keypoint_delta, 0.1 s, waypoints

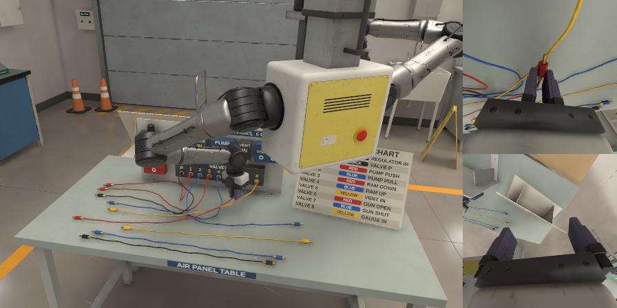R 500 302 1432, 0 100 0, 91 0 42, 94. L 36 745 1203, 5 100 5, 80 0 -61, 13. Base. Camera 828, 1 43 90, 100 -3 0

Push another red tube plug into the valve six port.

R500500499 L500497514488500512507500494 B500500500
